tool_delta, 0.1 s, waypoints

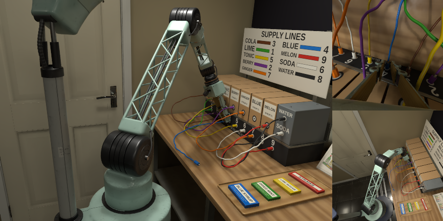R 391 568 1572, 40 91 -11, -32 26 91, 25. Base. Camera 638, 1 32 95, 100 -2 0

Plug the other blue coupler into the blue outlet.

R506500454501500500500 B500500500
